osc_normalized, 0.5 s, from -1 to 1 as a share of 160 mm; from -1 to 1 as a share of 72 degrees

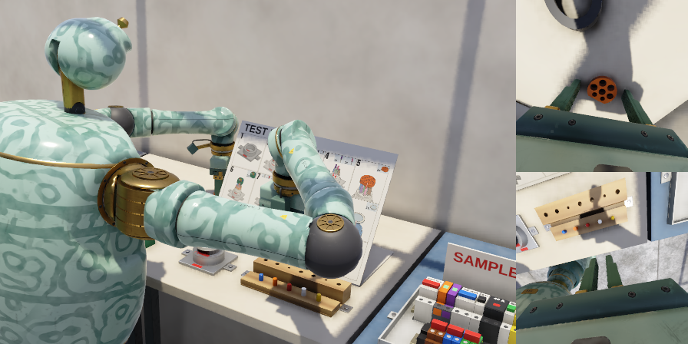R 359 -299 154, 0 0 -100, 21 -98 0, 15. L 642 231 12, 0 1 -100, 81 59 1, 76. Base. Camera -456 -1060 748, 64 67 -37, 73 -69 2

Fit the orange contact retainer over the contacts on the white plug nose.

[0.000, 0.000, 0.000, 0.000, 0.000, 0.000, 0.72, 0.000, 0.002, -0.001, 0.000, 0.000, 0.000, 0.28, 0.000, 0.000, 0.000]
